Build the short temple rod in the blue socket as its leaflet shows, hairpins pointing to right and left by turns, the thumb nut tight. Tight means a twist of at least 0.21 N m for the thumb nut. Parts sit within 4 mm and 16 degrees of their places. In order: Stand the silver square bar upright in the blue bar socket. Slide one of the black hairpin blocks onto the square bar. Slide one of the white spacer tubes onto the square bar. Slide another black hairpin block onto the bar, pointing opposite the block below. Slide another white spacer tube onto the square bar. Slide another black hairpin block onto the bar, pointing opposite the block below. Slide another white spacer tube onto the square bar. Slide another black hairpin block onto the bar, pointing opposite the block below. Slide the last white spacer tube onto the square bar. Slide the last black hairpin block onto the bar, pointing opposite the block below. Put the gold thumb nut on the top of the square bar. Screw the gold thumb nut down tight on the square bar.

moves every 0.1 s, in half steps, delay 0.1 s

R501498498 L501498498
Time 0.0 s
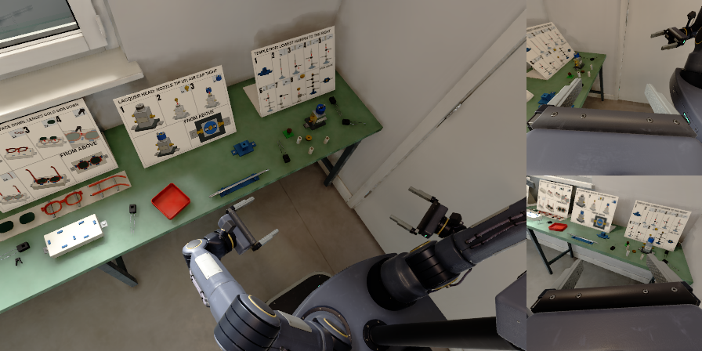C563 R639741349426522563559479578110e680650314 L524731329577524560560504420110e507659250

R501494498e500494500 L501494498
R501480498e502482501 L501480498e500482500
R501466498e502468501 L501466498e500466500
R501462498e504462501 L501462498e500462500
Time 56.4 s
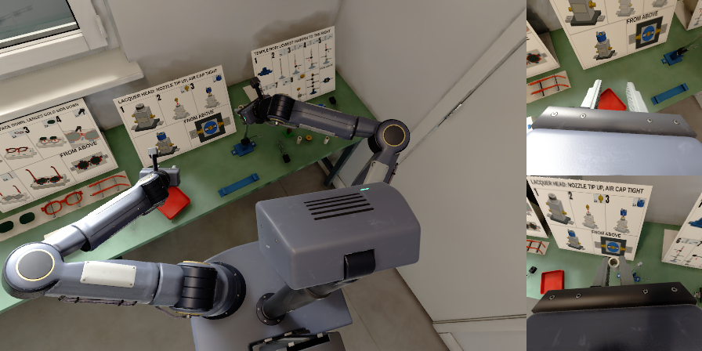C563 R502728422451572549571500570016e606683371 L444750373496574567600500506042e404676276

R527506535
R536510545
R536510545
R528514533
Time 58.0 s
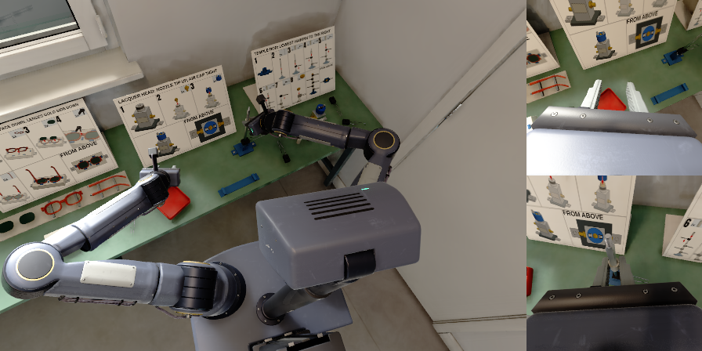C563 R509765433451572549571501570016e609705376 L444750373496574567600500506042e404676276

R501590496
R501586498
R503578499
R503558499
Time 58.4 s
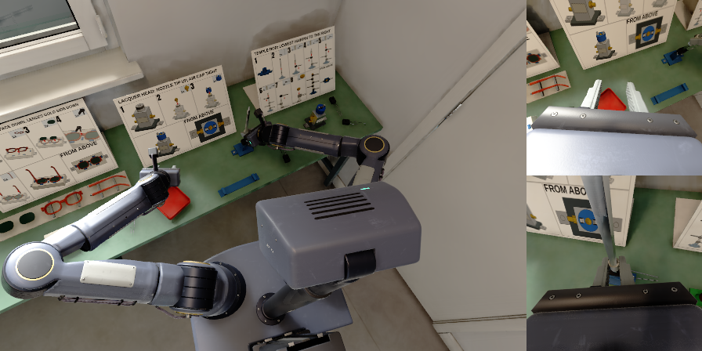C563 R509783433451572549571500570016e608717378 L444750373496574567600500506042e404676276

R503538499500500500519
R503518499
hold
hold
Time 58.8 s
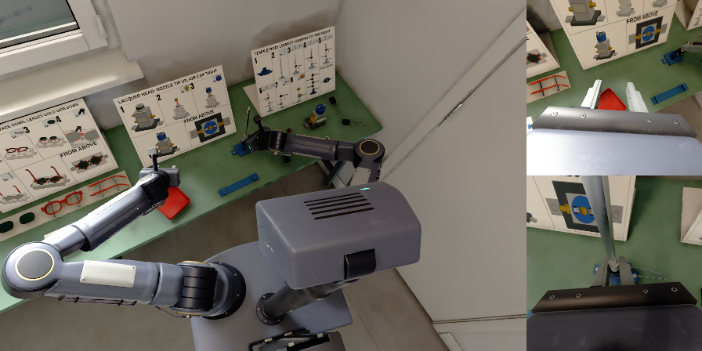C563 R509788433451572549571501570029e608720378 L444750373496574567600500506042e404676276

hold
hold
hold
hold
hold
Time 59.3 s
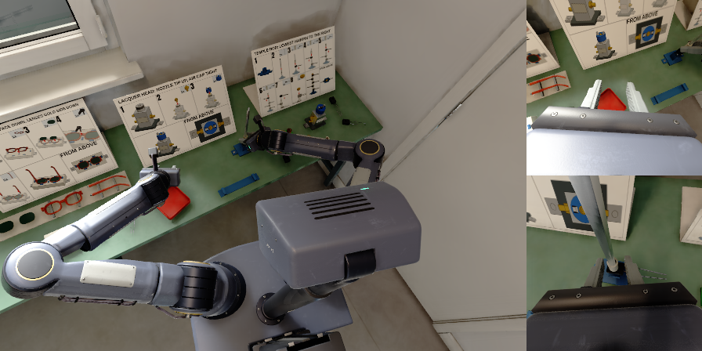C563 R509788433451572549571500570035e608720378 L444750373496574567600500506042e404676276

R515486484e518498492 L489514491
R529474471502500501504e535488482 L472532484502498501500
R547460459500502500500e553476476 L456552476502494501500
R555450453500506500500 L444562473502492501504
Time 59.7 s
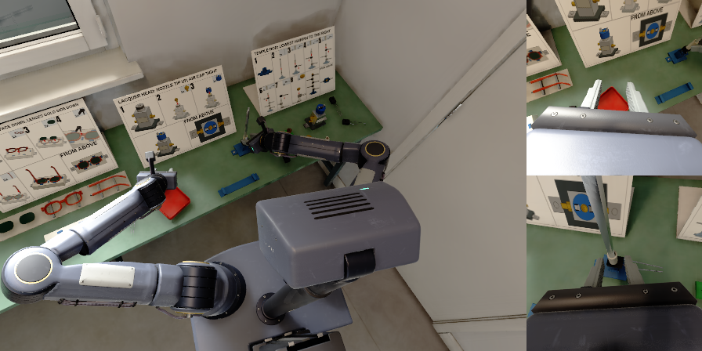C563 R514783428451572550572500570039e614718375 L439756371495574567600501507042e401681272

R568442450498512499500 L437574468502492501500
R576434451499516497500 L434574467504492501500
R582430451499518497500 L434576467504492500500
R583432449498518499500 L433574469503492499500
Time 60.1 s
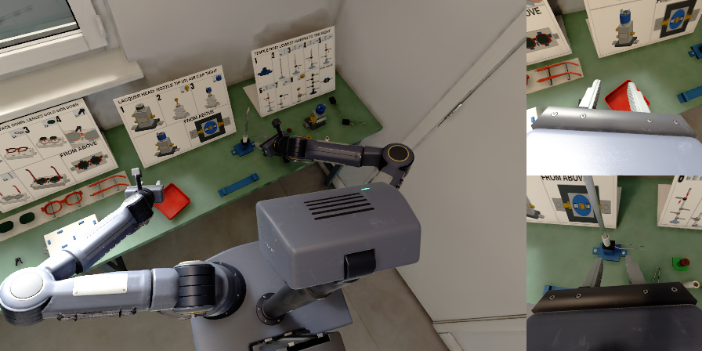C563 R529771418457572554578500562039e627707366 L425771365491572568599500513046e397695263

R584432447496520499504e557432433 L434576467502492501500e493576448
R580432450496518499503 L435572468502490501500
R580432450498518499500 L435572468502490501500
R574438454498516499500 L442564472502492501503
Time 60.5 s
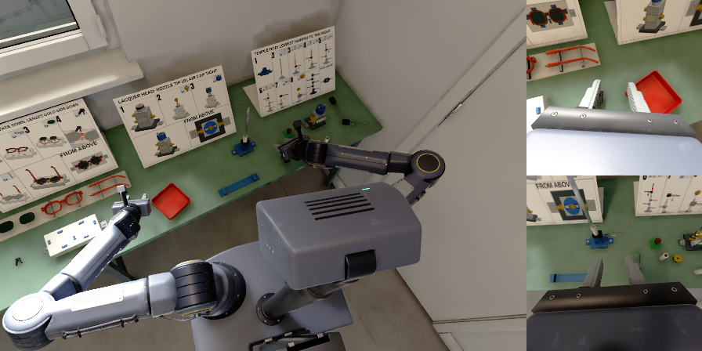C563 R548755407466573559586500550043e638692350 L410788358486571569598500520046e396709252

R561452462498514499500 L455552478502494501500
R543464474498510499500 L470536484502496501500
R522482487e505482472 L486516492
L495504496500500500496
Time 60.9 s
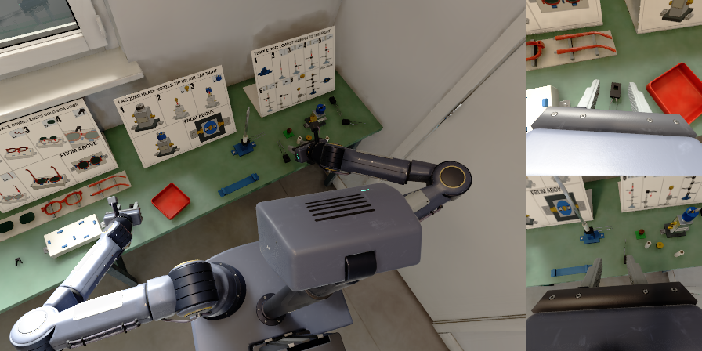C563 R555749403470574560589500545042e641682338 L405795355484571569598500522049e397716248

hold
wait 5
L503498499
hold
L502498501
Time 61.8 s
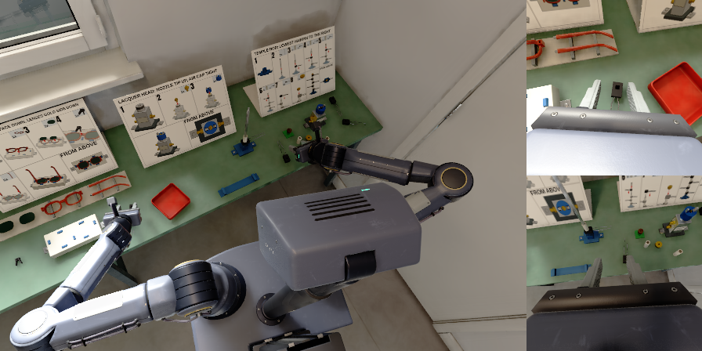C563 R555749403469574560589500545042e642682338 L405795355485571569598500522045e397716248

hold
hold
L505512509500504500500
L508526518500508500500
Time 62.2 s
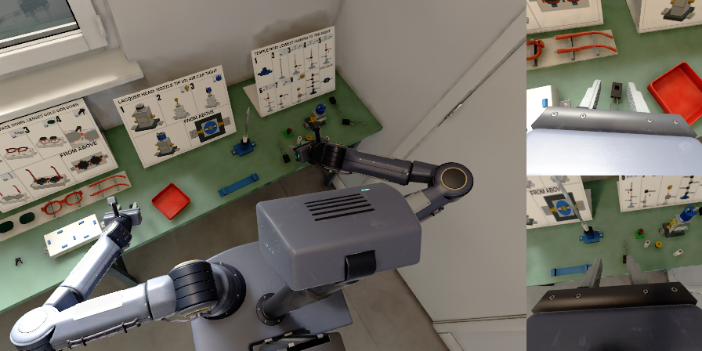C563 R555749403469574560589500545042e642682338 L405795356485571569598500521045e397716249

L507534520500510500500
L504534512500508500500
L504530506
L502526501
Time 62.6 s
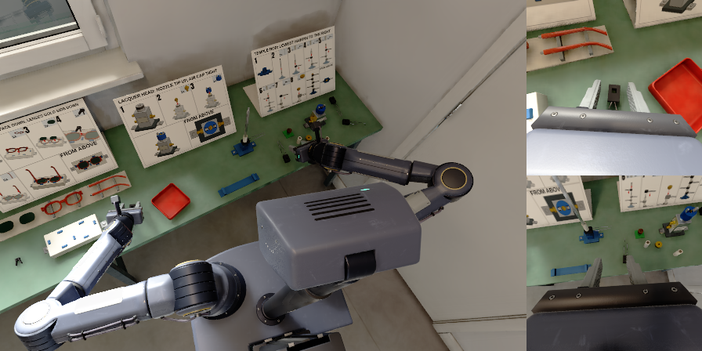C563 R555749403469574560589500545042e642682338 L406802359489571570599500515045e396722253

L501514498
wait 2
L503498499500500500460
L501498498500500500460
L501498498502500501460
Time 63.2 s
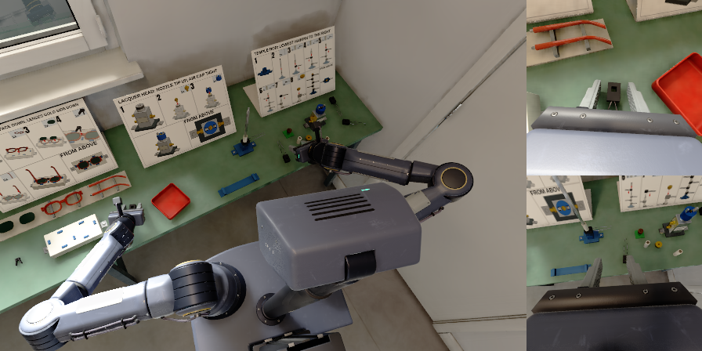C563 R555749403469574560589500545042e642682338 L406805360489571570599500515045e396724253

hold
hold
L503498499500500500468
hold
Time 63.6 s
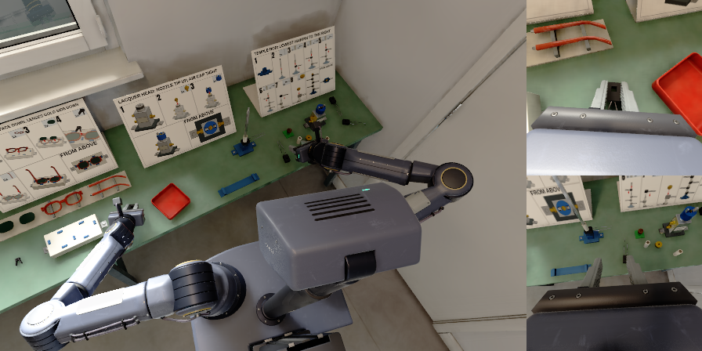C563 R555749403469574560589500545042e642682338 L406805359489570570599500515021e396725252

hold
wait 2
L500476496
L502452494
L513428499500506500500
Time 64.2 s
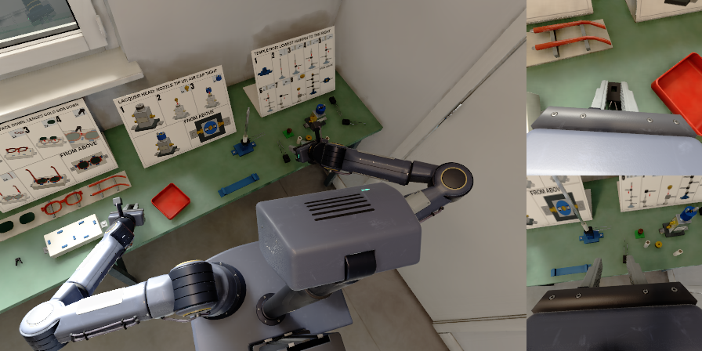C563 R555749403470574560589500545042e642682338 L406802359489570570599500516021e396720252

L529422509500514500500
L549418524500526500500
L563424532500534500500
L569428537500538500500
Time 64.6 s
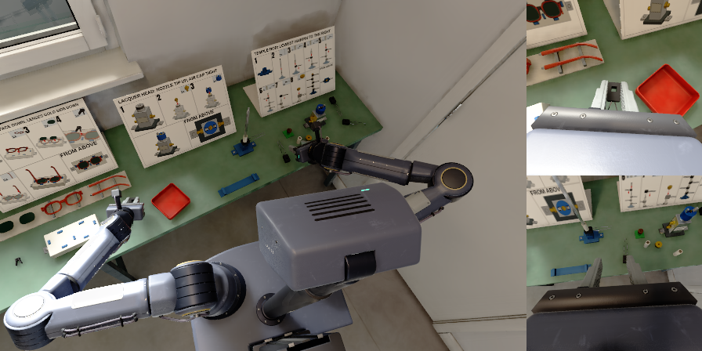C563 R555749403470574560589500545042e641682338 L413787362498571571600500503021e396698260

L571428537500540500500
L572428535500540500500
L572426535500540500500
L572426535500538500500
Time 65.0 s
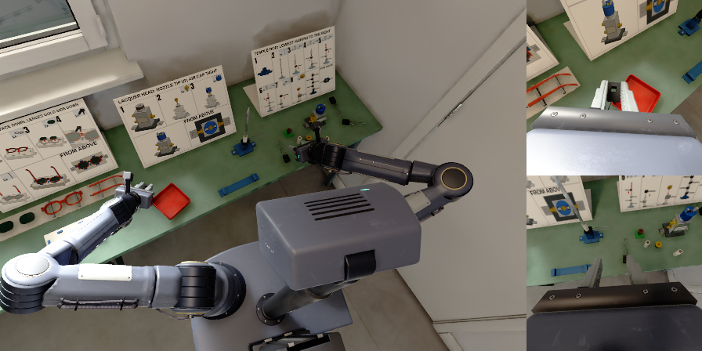C563 R555749403470574560589500545042e642682338 L429770371520571568596500472021e406673278

L569424537500538500500
L568428534500538500500
L571428533500540500500
L571430533500538500500
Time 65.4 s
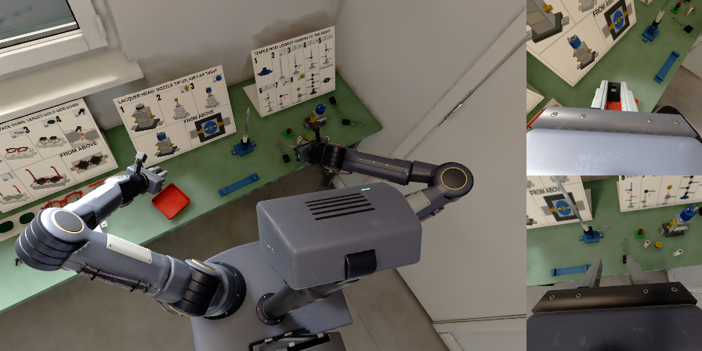C563 R555749403470574560589500545042e642682338 L442757378535571561587500450021e422656291

L569428532500538500500
L569426532500538500500
L567430531500538500500
L565430531500538500500
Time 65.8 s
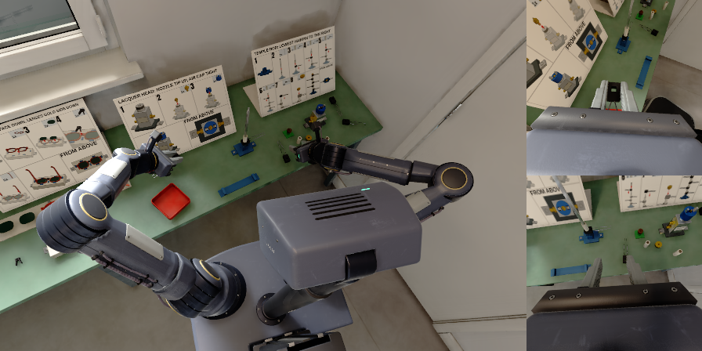C563 R555749403470574560589500545042e642682338 L456743385550571549570500429021e430651296

L560436528500534500500
L547448521501528498500
L533466513501518498500
L517482507501510498500
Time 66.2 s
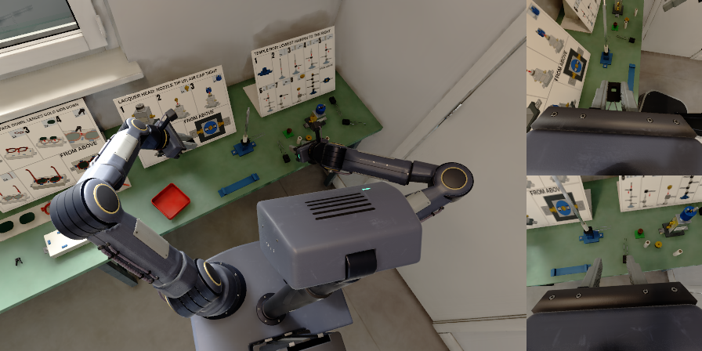C563 R555749403469574560589500545042e642682338 L467731390560571537552500415021e433650301

hold
hold
hold
hold
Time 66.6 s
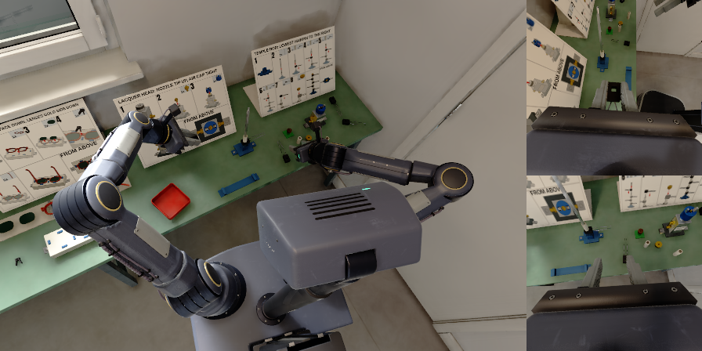C563 R555749403469574560589500545042e642682338 L469730391561571535550500413021e433651301

hold
B502493500
B505481500
B509467501
B513456501
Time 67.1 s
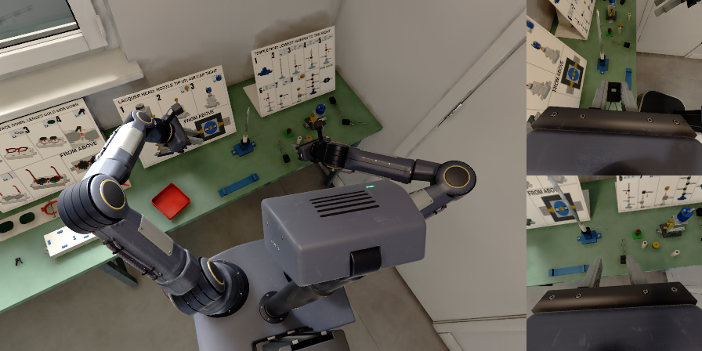C563 R561749406470574560589500545042e648682342 L474730394562570535550500413021e439651305

R504500500500500500500 B516446501
B517440501
B518437501
B518438501
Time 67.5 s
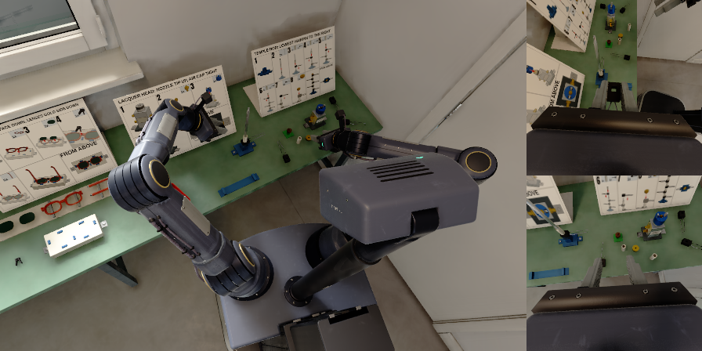C563 R582749419470574559589500545042e668682355 L495730407561571536550500414021e460651317

B516442501
B514448501
B511460500
B508472500
